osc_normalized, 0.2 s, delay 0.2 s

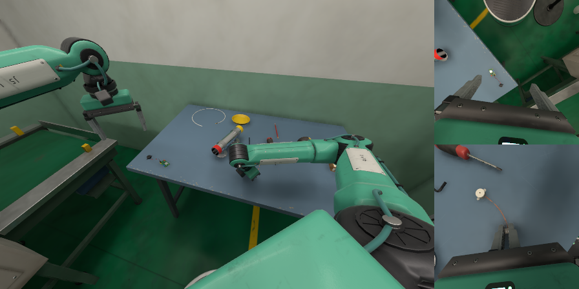R 446 -366 15, 4 -49 -87, -99 -10 1, 10. L 603 76 303, 0 0 -100, 0 100 0, 110. Camera 132 -37 580, 68 -32 -66, -42 -91 0

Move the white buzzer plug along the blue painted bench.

[0.000, 0.000, 0.000, 0.000, 0.000, 0.000, 0.55, 0.000, 0.000, 0.000, 0.000, 0.000, 0.000, -1.00]
